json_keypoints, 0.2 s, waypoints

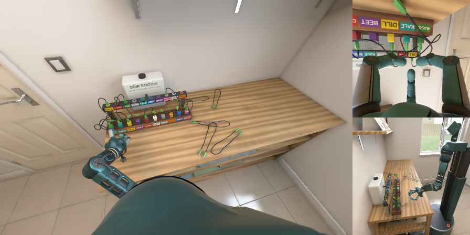R 526 226 136, 92 19 -35, -2 90 44, 24, tips 0 -20 137, 18 10 137, -18 10 136. Base. Camera 103 -19 709, 62 -15 -77, -24 -97 0
{"arm": {"points": [415.7, 202.9, 178.0, 526.3, 206.2, 126.6, 525.4, 245.9, 146.1], "thumb": [0.0, -20.4, 136.7], "index": [17.6, 10.2, 136.6], "middle": [-17.8, 10.3, 136.5]}, "base": [0.0, 0.0, 0.000]}

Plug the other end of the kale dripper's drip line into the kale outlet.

{"arm": {"points": [408.4, 188.8, 169.1, 506.3, 201.1, 97.4, 500.4, 243.0, 110.0], "thumb": [0.0, -20.9, 136.5], "index": [17.1, 10.5, 136.5], "middle": [-18.0, 10.6, 136.7]}, "base": [-0.1, 0.0, 0.000]}
